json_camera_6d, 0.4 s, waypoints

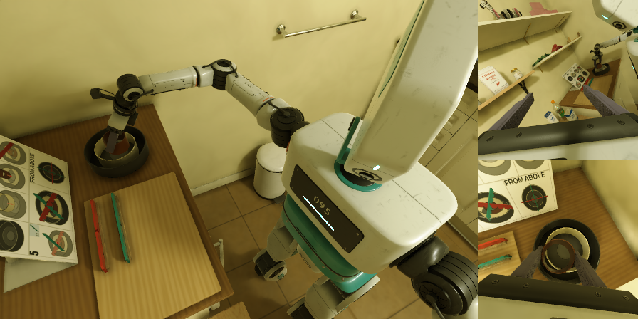R -443 -69 971, -49 54 69, 6 -76 64, 76. L 248 306 277, -94 -23 24, 31 -38 87, 128. Base. Camera 845, 3 -63 -77
{"right": {"position": [-0.443, -0.069, 0.971], "rotation": [-0.870, -0.354, -0.343, 0.058, -0.764, 0.642], "gripper": 0.076}, "left": {"position": [0.248, 0.306, 0.277], "rotation": [0.108, -0.896, -0.430, 0.313, -0.380, 0.870], "gripper": 0.128}, "base": [0.000, 0.000, 0.000]}

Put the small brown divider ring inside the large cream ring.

{"right": {"position": [-0.472, -0.087, 1.003], "rotation": [-0.865, -0.387, -0.318, 0.107, -0.764, 0.636], "gripper": 0.072}, "left": {"position": [0.247, 0.306, 0.277], "rotation": [0.107, -0.896, -0.430, 0.313, -0.380, 0.870], "gripper": 0.128}, "base": [0.000, 0.000, 0.000]}
